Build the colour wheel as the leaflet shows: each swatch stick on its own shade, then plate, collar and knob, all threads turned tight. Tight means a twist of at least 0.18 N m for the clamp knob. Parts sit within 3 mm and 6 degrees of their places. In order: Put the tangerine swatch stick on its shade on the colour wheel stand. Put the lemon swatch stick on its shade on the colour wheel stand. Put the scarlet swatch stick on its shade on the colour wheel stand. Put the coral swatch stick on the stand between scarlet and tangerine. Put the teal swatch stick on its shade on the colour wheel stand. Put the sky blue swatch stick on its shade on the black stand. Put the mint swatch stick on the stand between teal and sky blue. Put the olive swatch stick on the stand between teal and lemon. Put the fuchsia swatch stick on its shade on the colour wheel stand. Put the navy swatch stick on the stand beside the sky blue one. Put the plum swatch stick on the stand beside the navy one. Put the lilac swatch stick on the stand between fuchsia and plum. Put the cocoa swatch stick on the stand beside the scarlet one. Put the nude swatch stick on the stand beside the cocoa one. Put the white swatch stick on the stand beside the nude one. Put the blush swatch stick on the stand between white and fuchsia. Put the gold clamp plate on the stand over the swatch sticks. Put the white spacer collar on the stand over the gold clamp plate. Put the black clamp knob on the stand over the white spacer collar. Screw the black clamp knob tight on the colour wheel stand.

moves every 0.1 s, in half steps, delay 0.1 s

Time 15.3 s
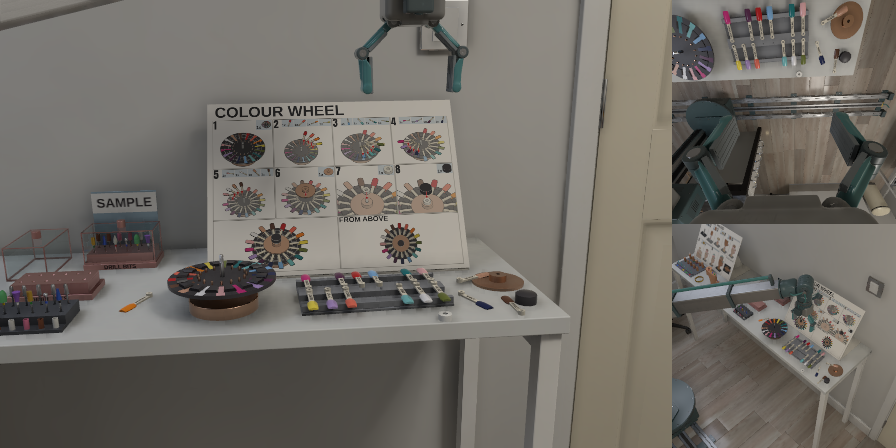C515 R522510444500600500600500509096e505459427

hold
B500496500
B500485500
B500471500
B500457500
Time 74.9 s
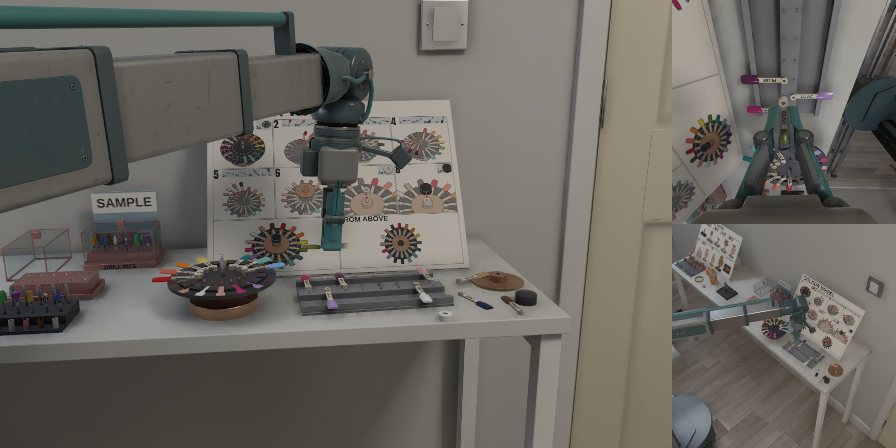C515 R494560458493600500500500400006e486504436

R410490509502624506500
R407490509502626506500
R401492511504626505500
R394496512504624505500
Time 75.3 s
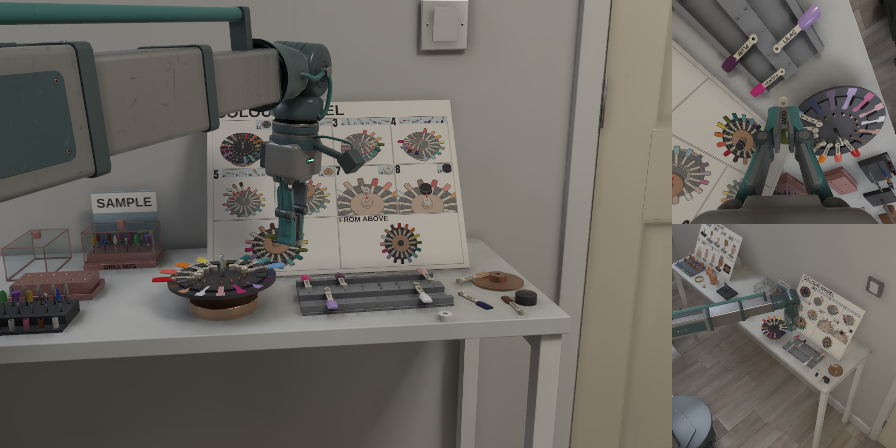C515 R479558460492600506435500424006e473503433

R388500511505618503500
R394510509505600503500
R410522507505580503500
R440530505504554502500
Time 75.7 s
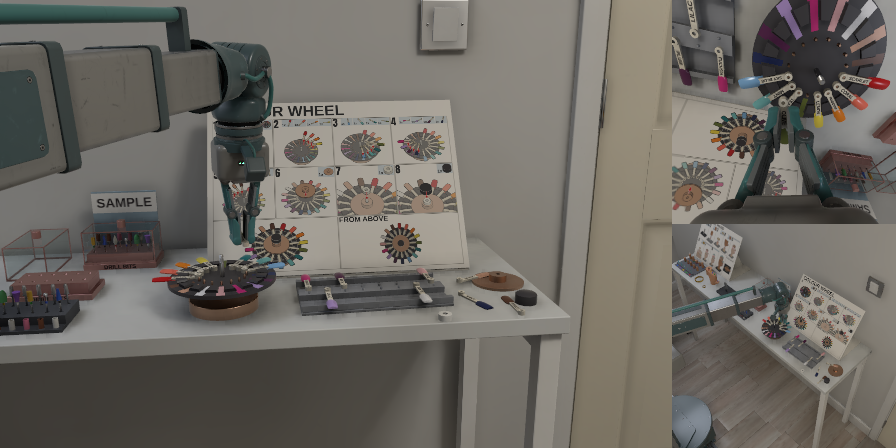C515 R461559462497599513404500473006e456504431

R467532504501530502500
R487524503
hold
R500504500500502500500
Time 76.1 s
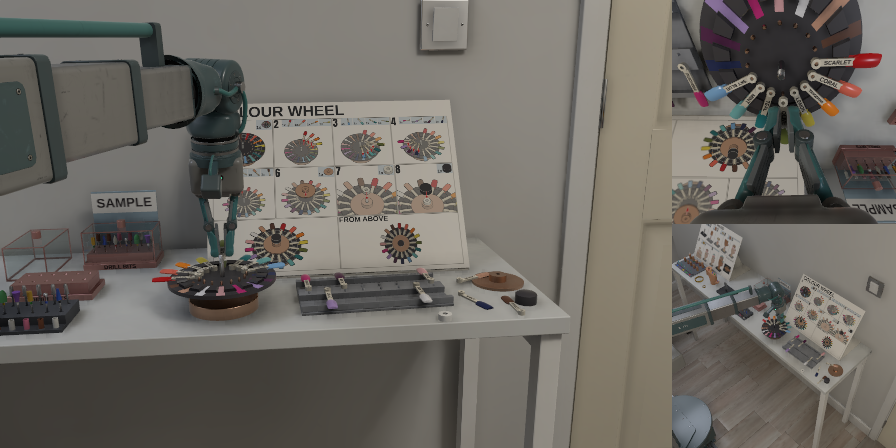C515 R457564462498599513401500485006e452508431

hold
hold
hold
R500506500
R501510502
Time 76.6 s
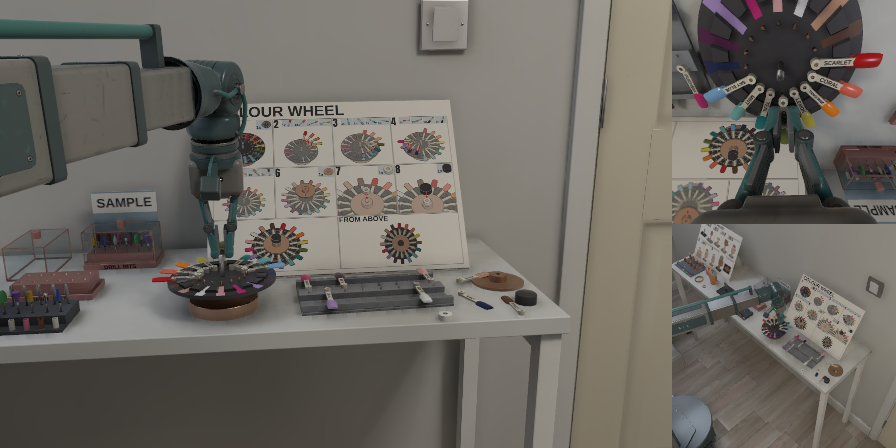C515 R457564462498599513401500486006e451508431

R501514502
R501514502
hold
R500506500500500500507
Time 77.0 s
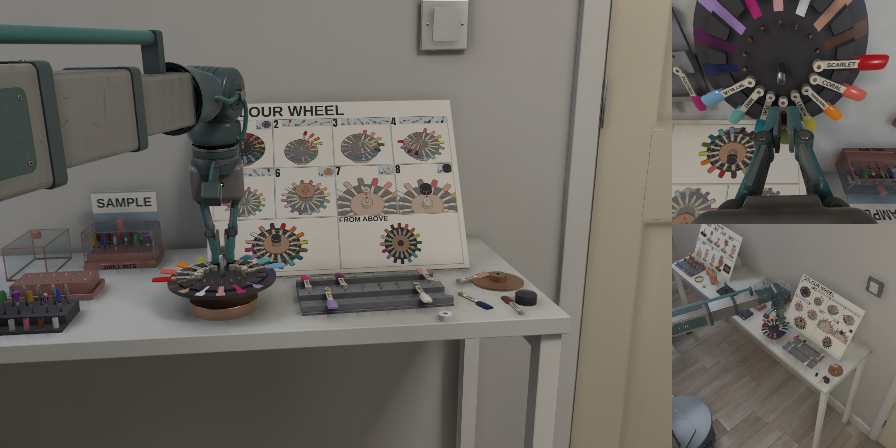C515 R457566463498599513401500486006e452510431

hold
hold
hold
hold
